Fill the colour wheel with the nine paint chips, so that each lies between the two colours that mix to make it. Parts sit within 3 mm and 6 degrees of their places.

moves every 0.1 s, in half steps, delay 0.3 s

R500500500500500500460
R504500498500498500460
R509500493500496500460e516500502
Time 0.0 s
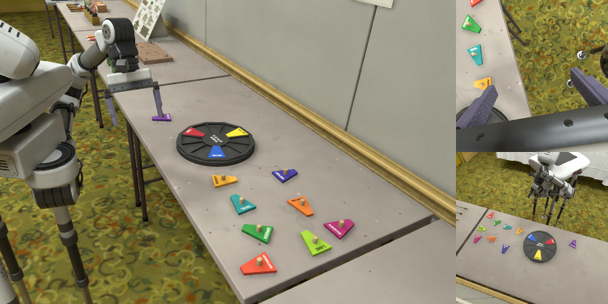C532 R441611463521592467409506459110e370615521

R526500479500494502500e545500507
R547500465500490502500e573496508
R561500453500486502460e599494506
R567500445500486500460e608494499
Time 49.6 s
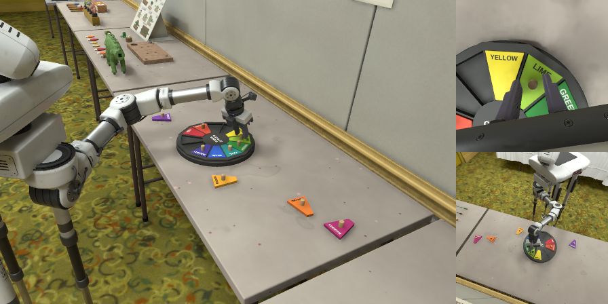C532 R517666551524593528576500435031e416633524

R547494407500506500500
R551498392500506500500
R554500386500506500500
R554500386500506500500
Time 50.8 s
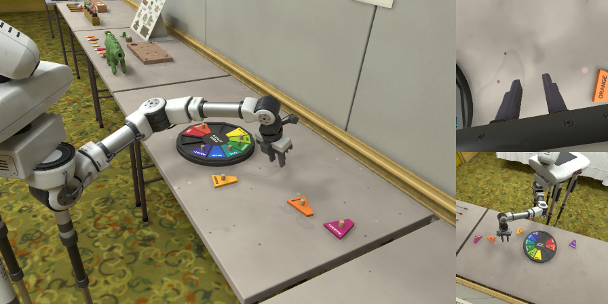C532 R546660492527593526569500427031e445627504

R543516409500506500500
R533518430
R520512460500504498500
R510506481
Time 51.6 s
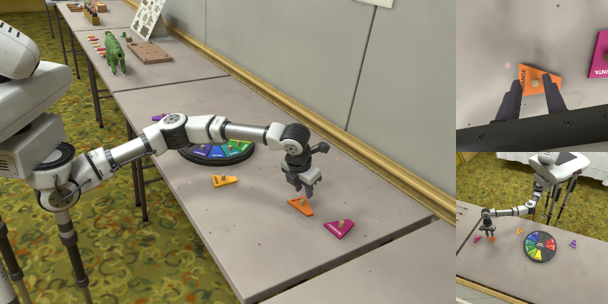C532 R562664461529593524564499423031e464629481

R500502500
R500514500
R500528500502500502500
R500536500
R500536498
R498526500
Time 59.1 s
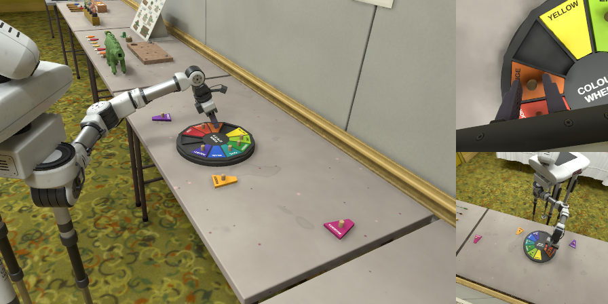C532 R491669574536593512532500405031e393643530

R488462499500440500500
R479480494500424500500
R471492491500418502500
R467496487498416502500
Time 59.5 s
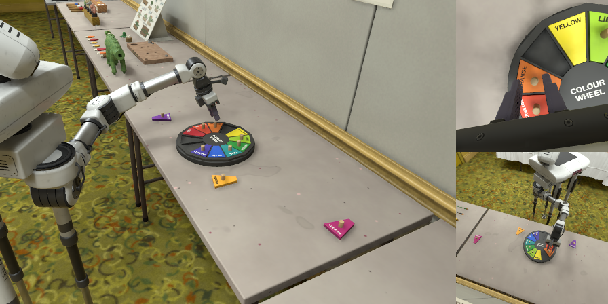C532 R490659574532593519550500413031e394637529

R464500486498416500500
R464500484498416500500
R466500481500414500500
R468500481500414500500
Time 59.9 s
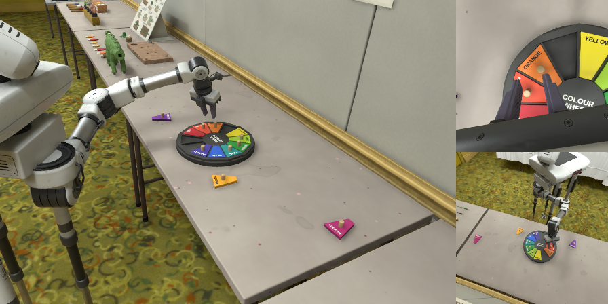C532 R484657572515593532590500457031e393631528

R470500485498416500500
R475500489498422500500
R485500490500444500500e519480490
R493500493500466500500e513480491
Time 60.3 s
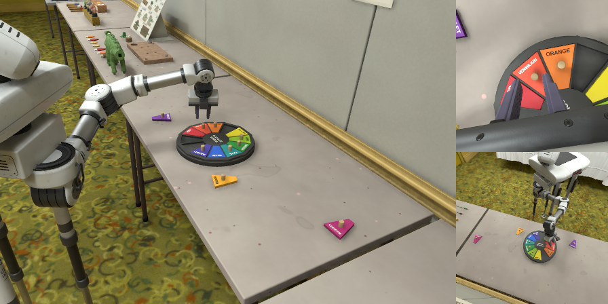C532 R477657568494594534598500518031e396626526

R498498498500484500500
hold
hold
hold
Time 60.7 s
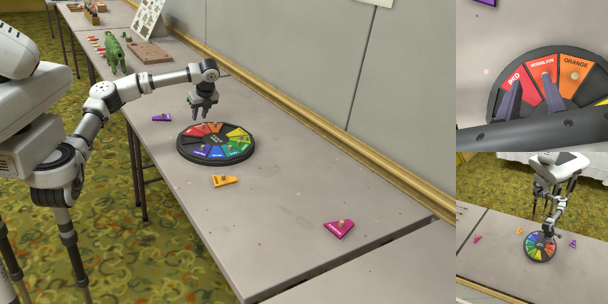C532 R474657566482594529585500552031e400623525

B501499504
B504496514
B509492530
B514488545
B518485557
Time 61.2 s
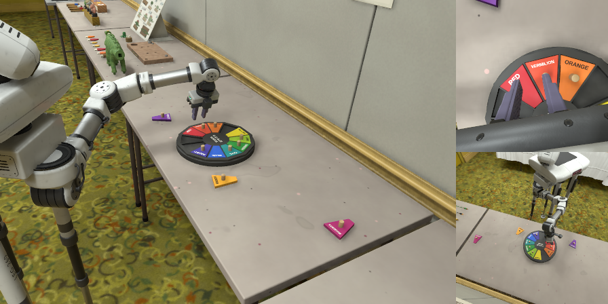C532 R473657567481594529584500554031e401623525

B520484564
B521483568
B521483567
B519484563
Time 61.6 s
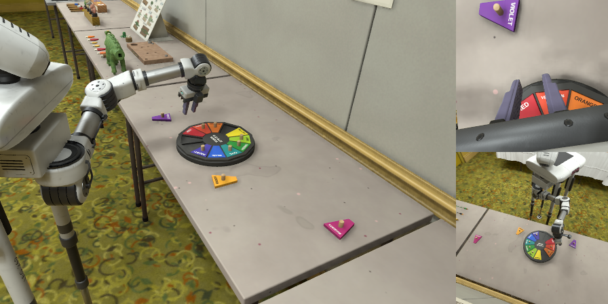C532 R461657581478594526576500565031e396623528

B517486555
B513489543
B508493528
B503497512
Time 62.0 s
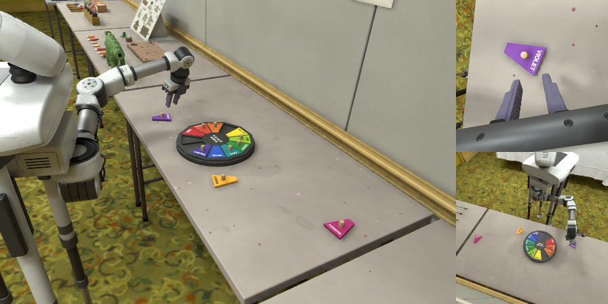C532 R440657596473594521562500578031e387623532

hold
hold
hold
hold
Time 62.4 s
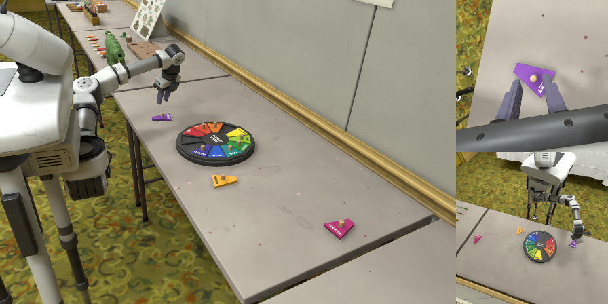C532 R432657601472594519556500583031e382623533

R498512500
R498526500500498500500
R496540498
R496546498
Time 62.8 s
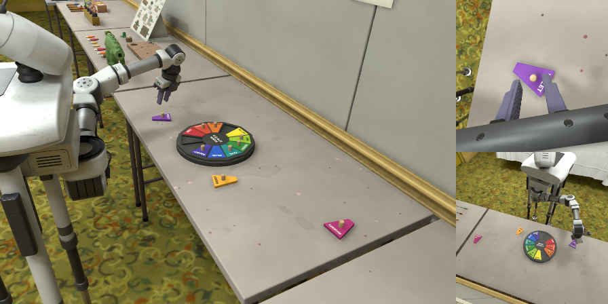C532 R432658601472594519557500582031e382623533

R496548500
R500544500500500498500
R500536498
R500526498
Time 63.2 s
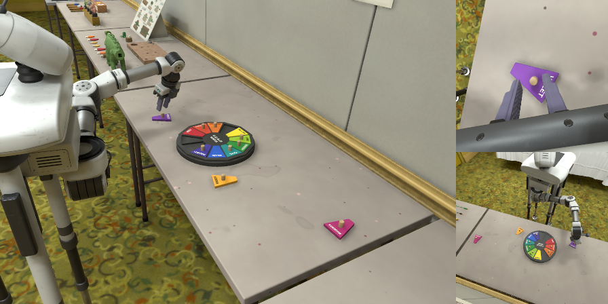C532 R431666601471594519556500583031e380626534

R500514500
R500508500
hold
hold
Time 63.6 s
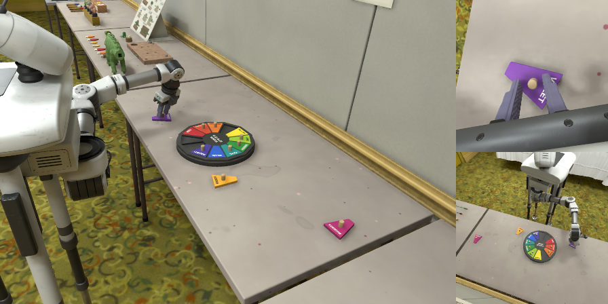C532 R431673601472594519556500583031e378630534

hold
R500500500500500500469
hold
hold
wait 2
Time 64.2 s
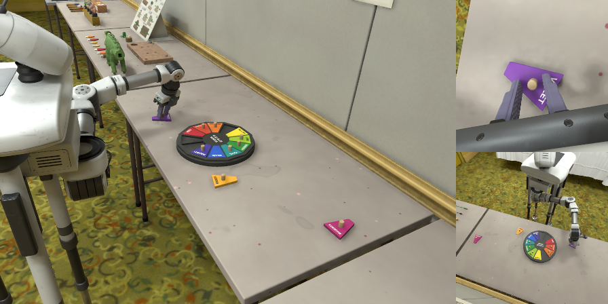C532 R431674601472594519556500583031e378630534

hold
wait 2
R500480502500502500500
R502458500500508500500
R509438491500532500500
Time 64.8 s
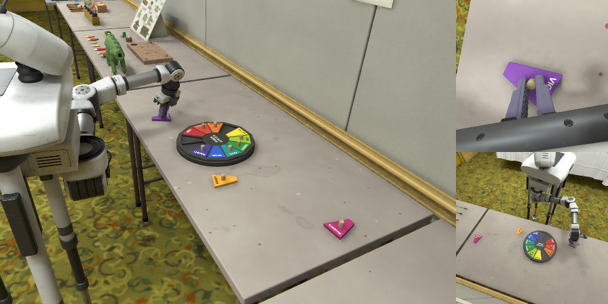C532 R431674601472594519556500583012e378630534

R518430478500556500500
R530444459500574500500
R542464439498582500500
R549484429498586500500
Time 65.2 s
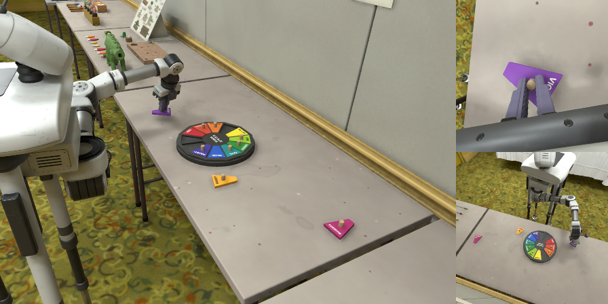C532 R433664600475594523568500573012e377627533

R552494422498586498500e459522490
R552500420498586498500
R554502420498586498500
R554502418500584500500
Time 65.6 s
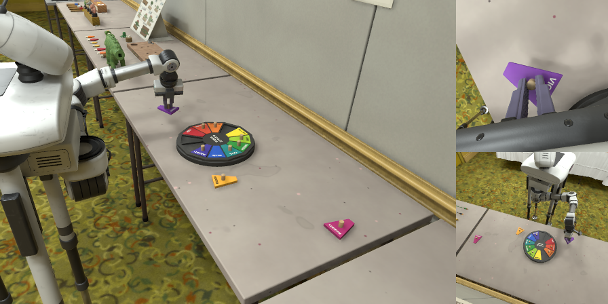C532 R442657587492594533598501521012e369623529

R554502416498586500500
R552500416498586500500
R549500414498586498500
R549500414498586498500
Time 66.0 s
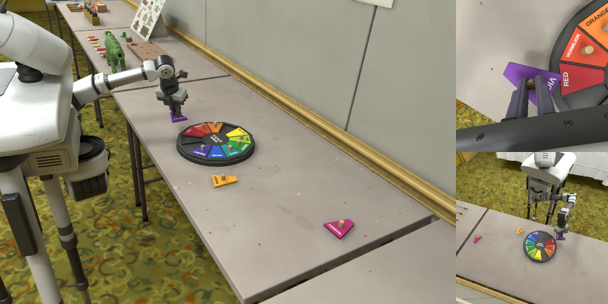C532 R453658569513594532591501459012e363629528

R549502414498586500500
R546508419500586500500
R539514430500584500500e535546523
R527526447498580500500
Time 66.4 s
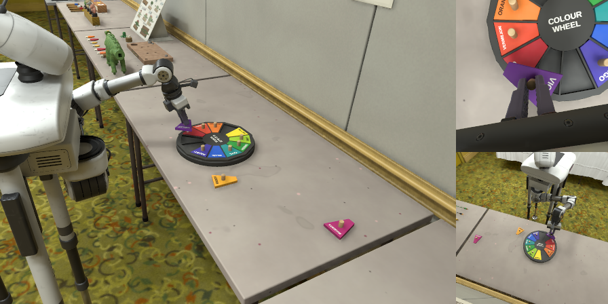C532 R464657551530594516548500412012e363636530

R516534464498572500500
R508528481500548500500
R503516492500524500500
R500506498
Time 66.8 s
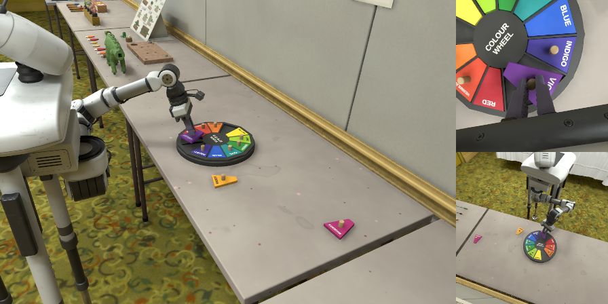C532 R471662538533594496490500401012e370645534

hold
hold
hold
R498506500
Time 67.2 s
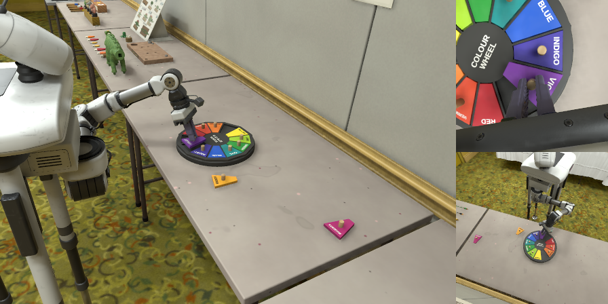C532 R472665536532594491473500404012e372650536

R498512498
R500516498
R500516500500502500500
R500516500
R500514500
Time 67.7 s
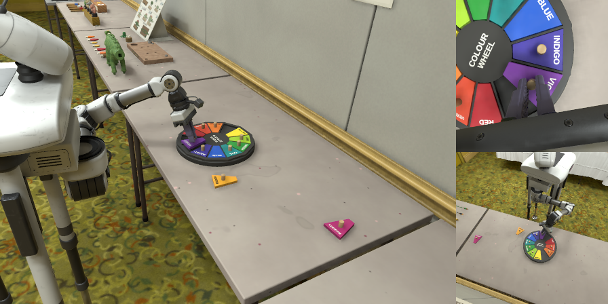C532 R472666536533594491473500404012e372651535

R500508500
hold
hold
R500500500500500500519
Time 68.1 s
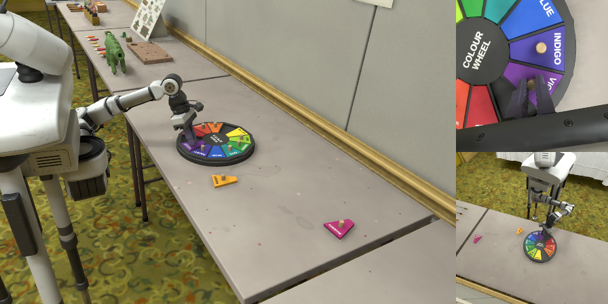C532 R472670536532594491472500404012e371653535

hold
hold
hold
hold
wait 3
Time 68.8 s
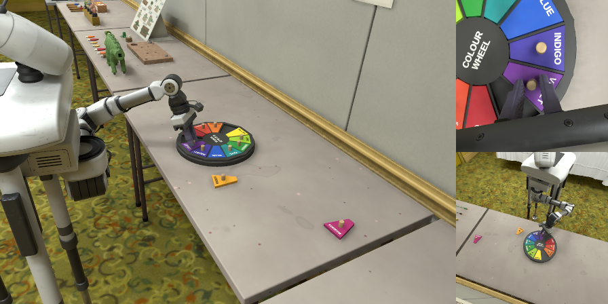C532 R472670536533594491472500404030e371653535

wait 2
R500488500
R500474500500498500500
R504462498500496500500
R509460491500492500500
R531470473500488500500
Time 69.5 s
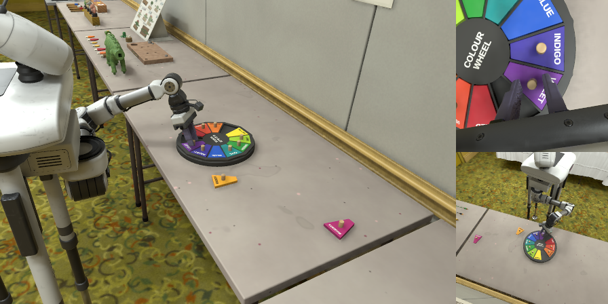C532 R472668536533594491473500404031e371652535

R556484454500486500500
R576496436500484500500
R587500425500484500500
R592500420500484498500
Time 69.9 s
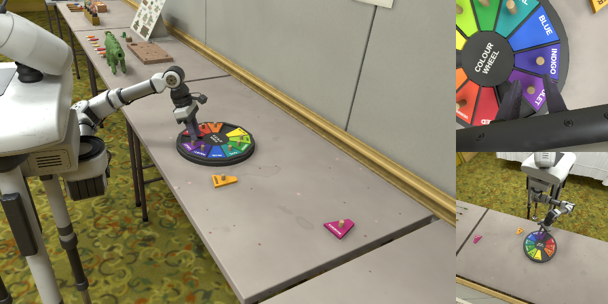C532 R476661532533594493479500402031e374646536

R594500420500484498500
R592500420500484498500
R592500420500484500500
R592500420500484500500
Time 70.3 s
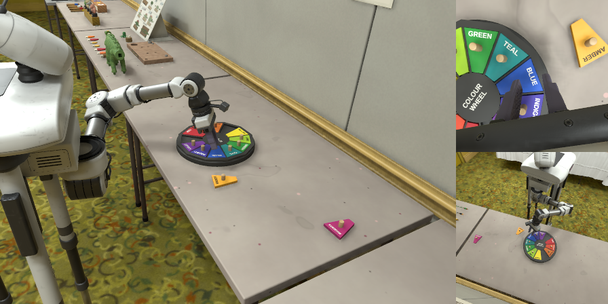C532 R495661516534594497491500400031e391638539

R592500420500484498500
R594500420500484498500
R594500422502484498500
R592502420502484498500
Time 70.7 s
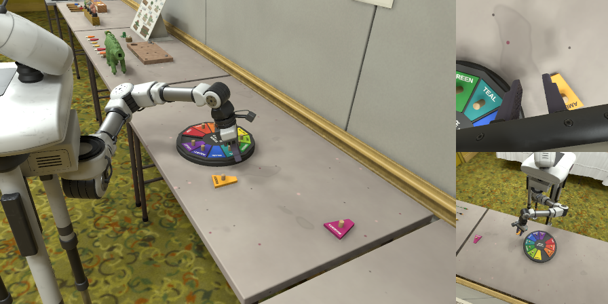C532 R515661499534594501503500400031e414629537

R592502422500484498500
R592500422500484500500e610492434
R594500422500484500500e612518432
R594502420502484498500e608522422
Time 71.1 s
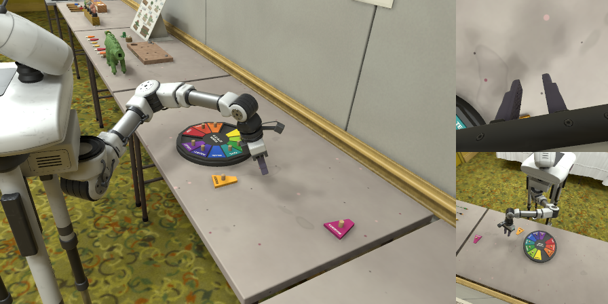C532 R535661481534594506515500401031e438622528

R594504420502484498500e597512411
R592502420502484498500
R592502422500484498500
R593508424500484498500
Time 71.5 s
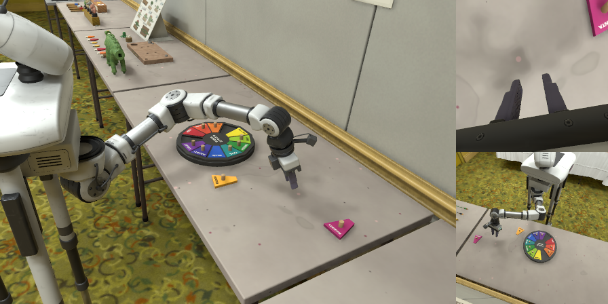C532 R555661464533594510527500404031e461623513

R587514429502484500500
R572518440502484500500
R556518454502486498500
R536516474502490498500
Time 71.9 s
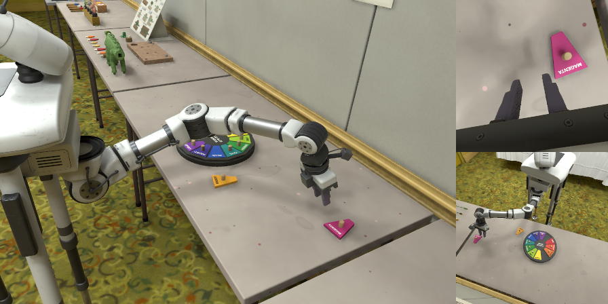C532 R575661447532594513539500408031e479624489

R519510490500494498500
R506504499
hold
hold
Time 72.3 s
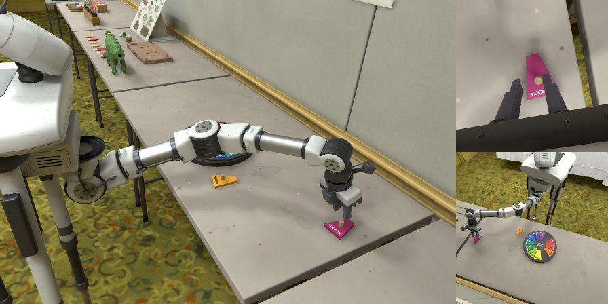C532 R585665439531594517547501412031e488628469

hold
R502510498
R501520494
R501528492
R501530494
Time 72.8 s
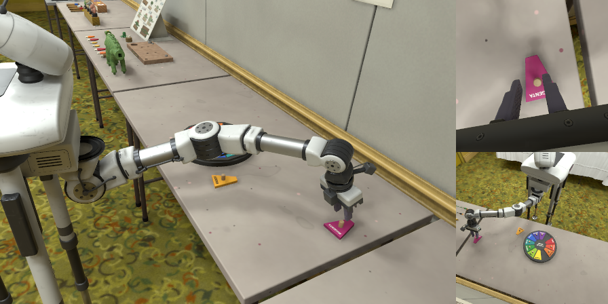C532 R585665439531593517547500412031e488628468

R502528496
R500522498
R500514500
hold
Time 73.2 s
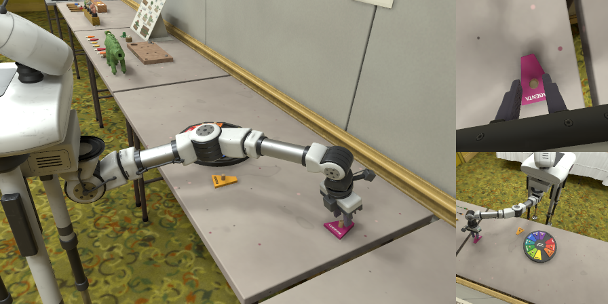C532 R586670437531593517547500412031e489630468

R500502500
hold
hold
R500500500500500500469
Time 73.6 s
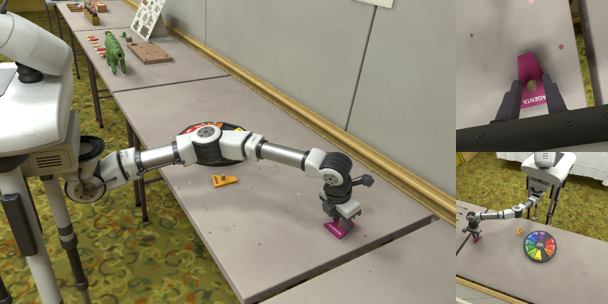C532 R586673437531593517548500412031e489632469

hold
hold
hold
hold
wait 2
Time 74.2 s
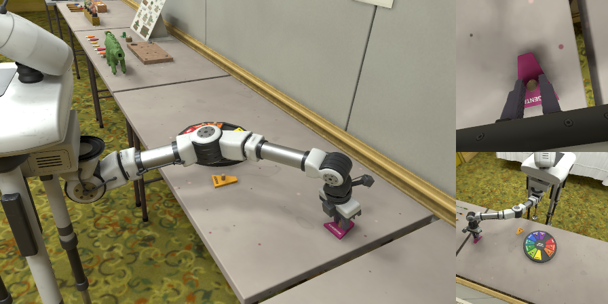C532 R586673437531593517547500412015e489632469

hold
R500482500
R498460502
R487438513500504500500
R473430527500506500500
